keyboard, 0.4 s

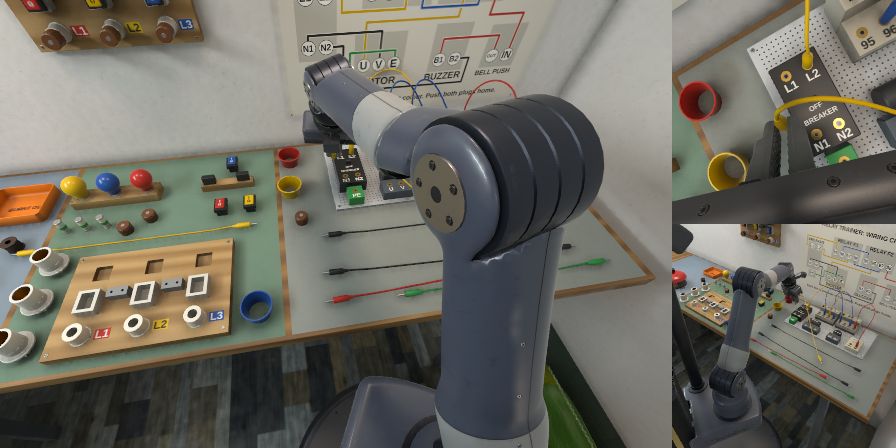R -5 445 557, 1 91 42, 100 0 -4, 10. Base. Head 20 52. Camera 545, 0 79 61, 100 0 0

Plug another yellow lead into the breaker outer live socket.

> d13 f1 w42 i12 q12 j1 x10
